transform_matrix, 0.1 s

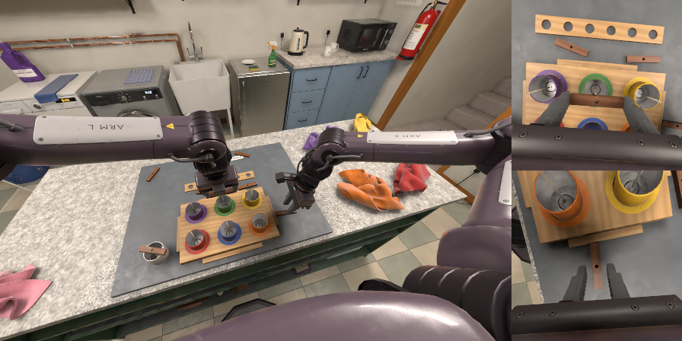R 415 -221 55, 3 26 -97, 99 -11 0, 29. L 487 -1 133, 26 0 -97, 0 -100 0, 79. Base. Camera 133 -23 599, 65 -18 -73, -26 -96 0
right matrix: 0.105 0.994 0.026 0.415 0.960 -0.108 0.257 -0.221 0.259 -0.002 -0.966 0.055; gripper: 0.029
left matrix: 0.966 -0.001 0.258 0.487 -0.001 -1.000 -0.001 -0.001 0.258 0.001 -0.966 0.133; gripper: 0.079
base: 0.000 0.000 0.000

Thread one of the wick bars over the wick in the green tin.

right matrix: 0.100 0.995 0.029 0.414 0.961 -0.104 0.257 -0.220 0.259 0.002 -0.966 0.044
left matrix: 0.966 -0.001 0.258 0.489 -0.001 -1.000 -0.001 0.000 0.258 0.000 -0.966 0.130; gripper: 0.069
